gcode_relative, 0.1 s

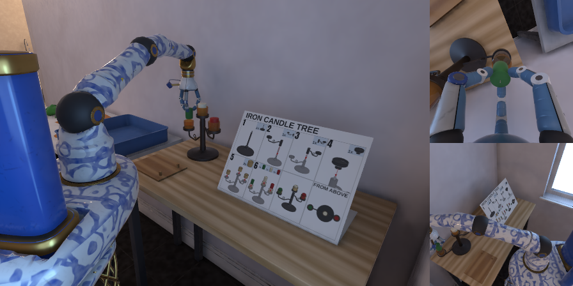R 684 -167 193, -1 1 -100, 100 -3 -1, 33, tips 0 -26 146, 20 10 146, -22 13 146. Base. Camera -545 -432 511, 92 10 -37, 11 -99 1

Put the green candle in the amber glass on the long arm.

G91 G1 X0.7 Y0.7 Z-9.7 A0.0 B0.0 C0.0 S18.2
